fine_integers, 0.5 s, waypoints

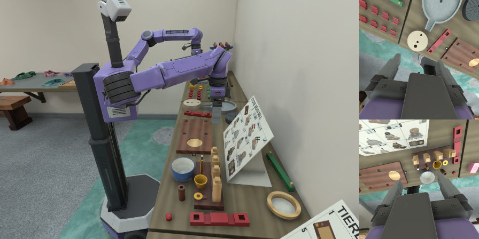R 473 -413 1090, 0 0 -100, -27 -96 0, 94. L 557 319 1118, -1 1 -100, 0 -100 -1, 94. Base. Camera 247 -1053 1434, 11 87 -47, 99 -15 -4
47333,-41287,109049,-31113,4321,14,9400,55714,31909,111757,-31344,45,111,9400,0,0,0

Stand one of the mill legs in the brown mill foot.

48199,-39836,94543,-31122,3956,2,4537,55716,31838,111710,-31349,43,111,9400,4,0,2
